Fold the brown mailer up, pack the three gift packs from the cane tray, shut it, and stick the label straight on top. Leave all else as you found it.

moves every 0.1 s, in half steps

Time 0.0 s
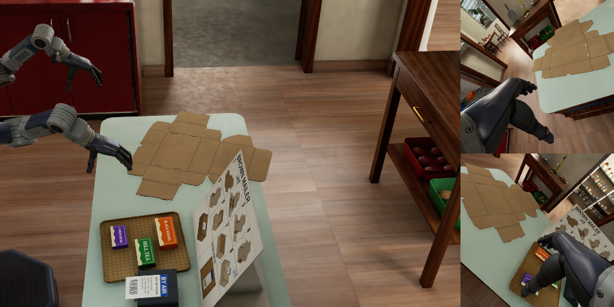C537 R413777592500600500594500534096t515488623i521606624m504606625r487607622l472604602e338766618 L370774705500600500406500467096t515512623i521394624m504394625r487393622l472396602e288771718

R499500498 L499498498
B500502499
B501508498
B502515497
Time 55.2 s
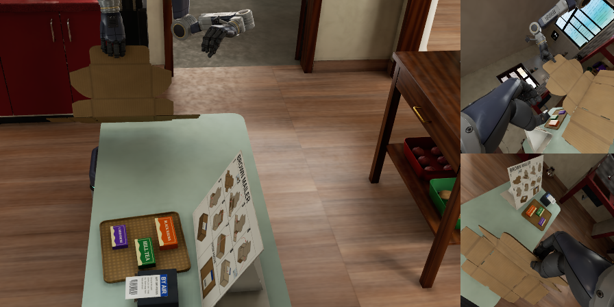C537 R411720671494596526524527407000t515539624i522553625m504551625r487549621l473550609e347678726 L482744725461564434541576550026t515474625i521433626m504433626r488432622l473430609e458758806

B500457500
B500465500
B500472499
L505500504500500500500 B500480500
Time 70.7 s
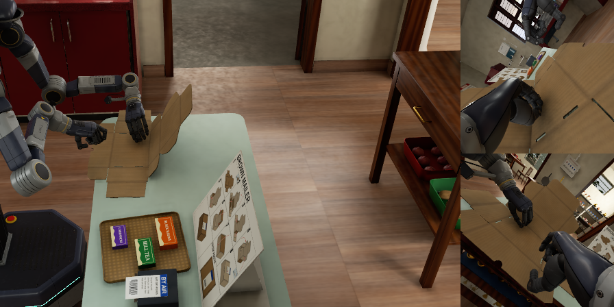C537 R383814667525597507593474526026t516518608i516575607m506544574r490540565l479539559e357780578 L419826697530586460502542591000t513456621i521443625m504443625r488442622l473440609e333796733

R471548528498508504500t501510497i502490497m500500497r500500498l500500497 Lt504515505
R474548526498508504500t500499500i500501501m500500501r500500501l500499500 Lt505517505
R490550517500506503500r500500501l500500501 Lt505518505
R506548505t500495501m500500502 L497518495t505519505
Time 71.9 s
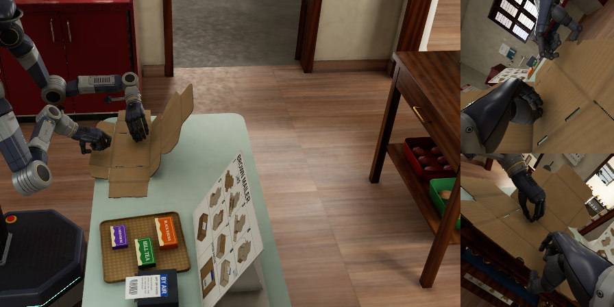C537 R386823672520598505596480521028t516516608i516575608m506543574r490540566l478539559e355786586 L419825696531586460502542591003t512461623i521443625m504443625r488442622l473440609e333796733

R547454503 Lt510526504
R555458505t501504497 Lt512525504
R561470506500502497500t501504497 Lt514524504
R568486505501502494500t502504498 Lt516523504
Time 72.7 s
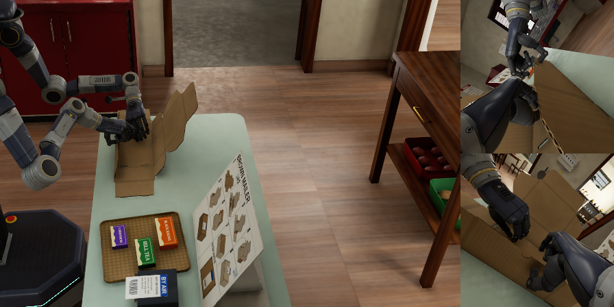C537 R410816674526596506594473521024t518521605i516575608m506543574r490540566l478539559e361783588 L420824697532586460502542591006t510464624i521443625m504443625r488442622l473440609e333796733

R520508498503500490500t500499500 Lt521521503
R498488494
R478462486498490501500t498499501
R466446477496478505500t498499501e505468452
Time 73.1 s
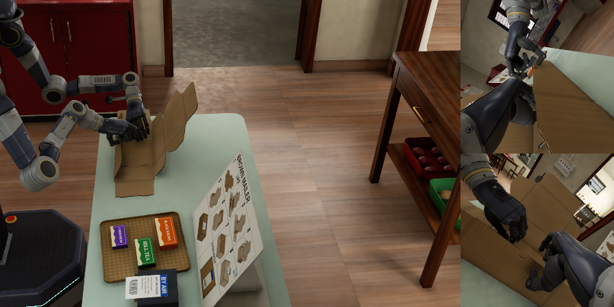C537 R411813673529595507592470524025t518520606i516575608m506543574r490540566l478539559e361782585 L420824697532586460502542591005t511463624i521443625m504443625r488442622l473440609e333796733

R467450467494462509500e507442424 Lt520520503
R471462459494448512500t498499500e504414403
R472472451493442515500e496390395
R472478441493442515500e488368401
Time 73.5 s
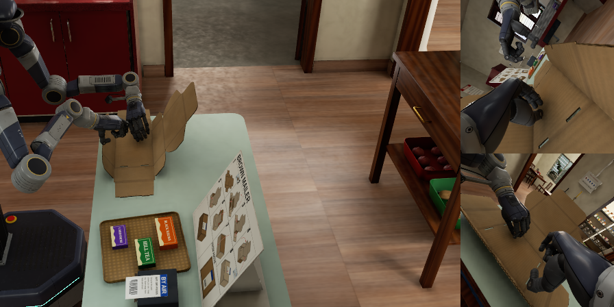C537 R404804664518598511580479556026t516518606i516575608m506543574r490540566l478539559e361764566 L420824697532586460502542591006t512464624i521443625m504443625r488442622l473440609e333796733

R469490426495450513500t501500500e474354408 Lt520519502
R465502414494460512500
R471506422495472511500 Lt520518503
R479506439497482510500
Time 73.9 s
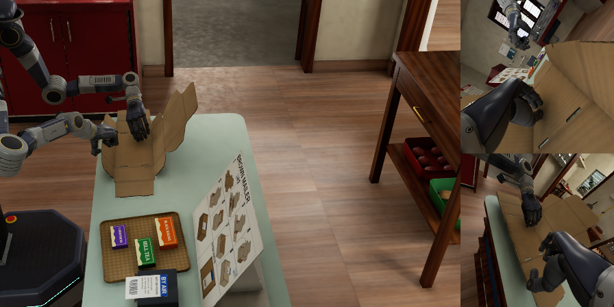C537 R398804647507599510561488578026t517518606i516575608m506543574r490540566l478539559e355734550 L420824696532586460502542591006t512464623i521443625m504443625r488442622l473440609e333796733

R480508448497484507500
R479508451497486507500e507388517
R485506454496488505500e500420514 Lt520517503
R491506460495490503500e476484490
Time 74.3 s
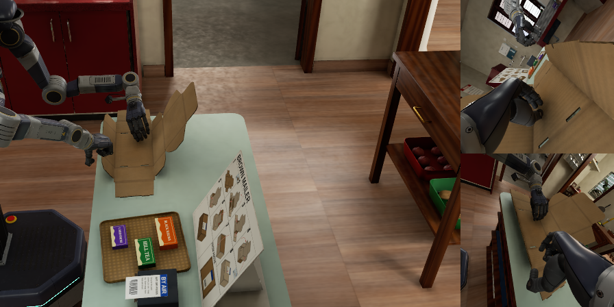C537 R394806636501600508553492585026t517518606i516575608m506543574r490540566l478539559e354712551 L420824697532586460502542591005t512463624i521443625m504443625r488442622l473440609e333796733

R487506465496490505500 Lt519517503
R484506467499490506500
R486506466498490504500
R488504467498490504500
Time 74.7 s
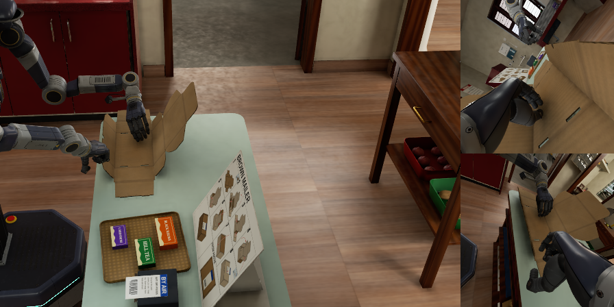C537 R391807627498600507547495588026t517518606i516575608m506543574r490540566l478539559e343721545 L420824697532586460502541591005t512463624i521443625m504443625r488442622l473440609e333796733

R492502479500492503500
hold
hold
hold
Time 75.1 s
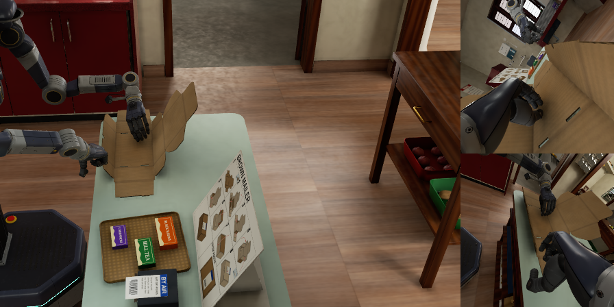C537 R391807624496600506543496590026t517518606i516575608m506543574r490540566l478539559e339724543 L420824697532586460502541591005t512463624i521443625m504443625r488442622l473440609e333796733

hold
Lt519516503
hold
R500500503
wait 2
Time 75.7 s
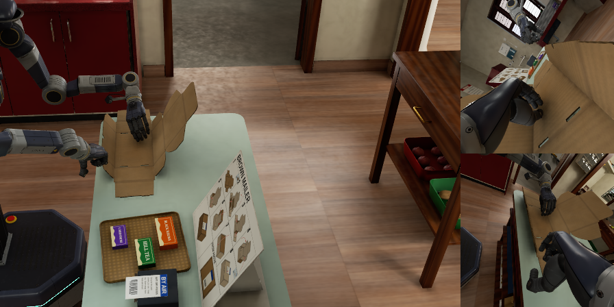C537 R391808624496600506543496590026t517518606i516575608m506543574r490540566l478539559e339724543 L420824697532586460502541591005t512463624i521443625m504443625r488442622l473440609e333796733

R472536505500494500500
R447572511500490500500
R454574521499490498500e516538506 Lt518516503
R475564527499492498500e539530514
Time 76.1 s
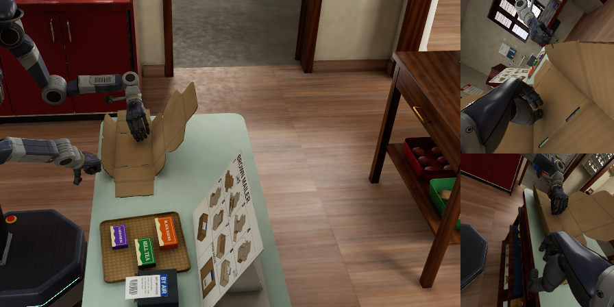C537 R383819627496600506538496592026t517518606i516575608m506543574r490540566l478539559e340731544 L420824697532586460502541591005t512463624i521443625m504443625r488442622l473440609e333795733

R499552530
R519538526
R537522518500498500500
R551510510
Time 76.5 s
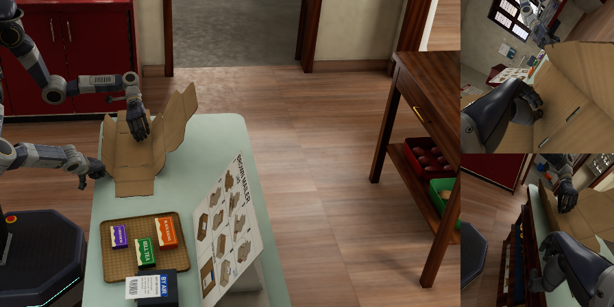C537 R386829632496600506536496593026t517518606i516575608m506543574r490540566l478539559e348738547 L420824697532586460502541591005t512463624i521443625m504443625r488442622l473440609e333796733

R560502504500498500500
R563500502500496500500e527522517
R563500506499492498500
R561498510500488497500
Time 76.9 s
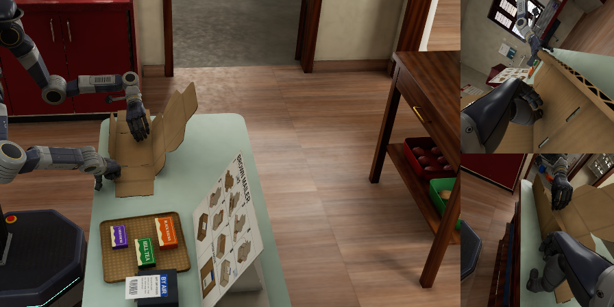C537 R400829633496600506532496595026t517518606i517575608m506543574r490540566l478539559e354743551 L420824697532586460502541591005t512463624i521443625m504443625r488442622l473440609e333796733

R558498520500482497500
R553500529500476500500
R540498542499476506500i499500499
R528496553495478511500e572498556
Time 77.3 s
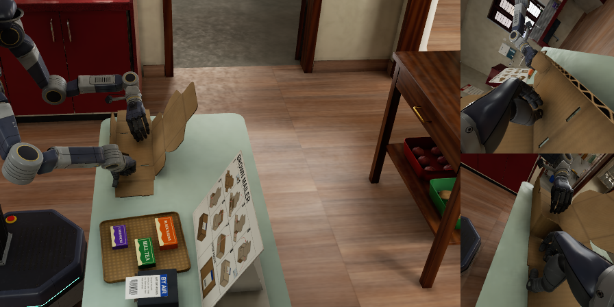C537 R411829639494600505516496599026t517518606i516575608m506543574r490540566l478539559e363750560 L420824697532586460502541591005t512463624i521443625m504443625r488442622l473440609e333796733

R515492558490482517500
R499490560485488523500
R481492556478492528500i499501500
R471492548475492530500
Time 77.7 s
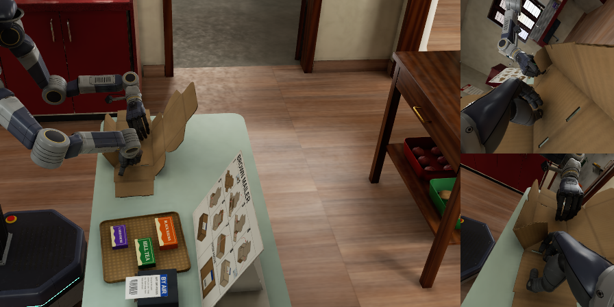C537 R411827651477597493505509600026t517518606i516575607m506543574r490540566l478539559e379746575 L420824697532586460502541591005t512463624i521443625m504443625r488442622l473440609e333796733

R461494535476492532500e546480568 Lt517516502
R457496523481494528500e533484553
R467494512488498518500
R481488501
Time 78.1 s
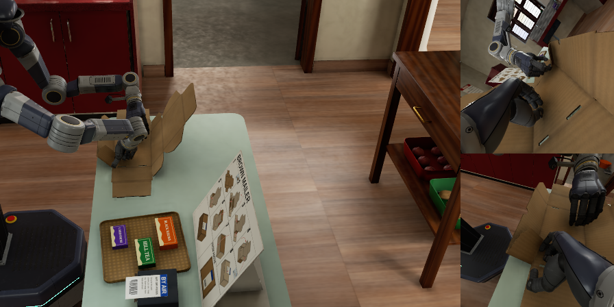C537 R402826656459588478497523597026t517518606i516575607m506543574r490540566l478539559e386742586 L420825697532586460502542591003t514461622i521443625m504443625r488442622l473440609e333796733

R507474493504500495500i499500501 Lt515518504
R531458488512502482500
R544440479517506473500
R549428465522508469500e459472429 Lt515518504
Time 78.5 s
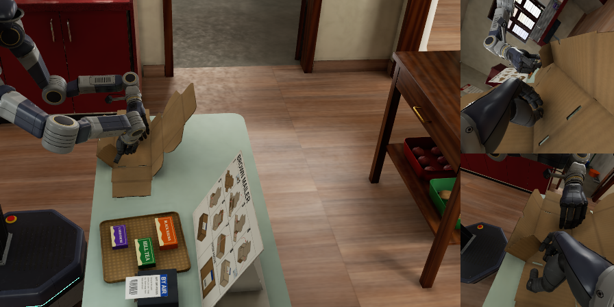C537 R408817654469594485502516599026t517518606i516576608m506543574r490540566l478539559e383738578 L420825697532586460502542591003t514461623i521443625m504443625r488442622l473440609e333796733

R548440443521514478500i500500499e453482431
R547460425516518488500e452496441 Lt514519504
R550484412512524499500e459512456
R549500411507526507500e466518470
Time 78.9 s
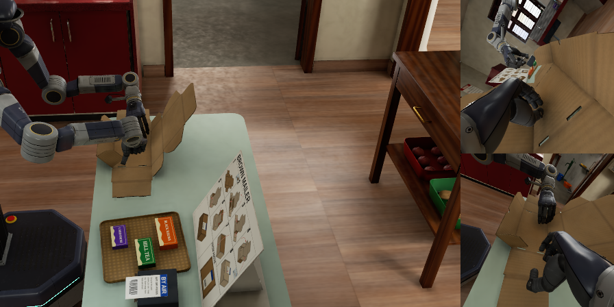C537 R419807639479598502517502599026t517518606i516576607m506543574r490540566l478539559e373737564 L420824697532586460502542591004t514462623i521443625m504443625r488442622l473440609e333796733

R529506445503516505500e482510486
R510502483 Lt514519504
R500500500
hold
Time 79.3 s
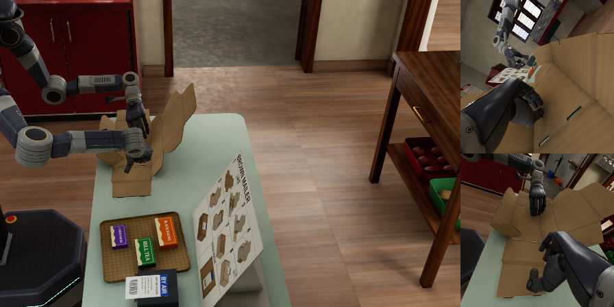C537 R423808631477597505524501597026t517518606i516576607m506543574r490540566l478539559e371738562 L420824697532586460502542591003t514462623i521443625m504443625r488442622l473440609e333796733

R504506499500502503500
R542530487494516512500 Lt513520504
R577554477488530521500
R584558479489530523500
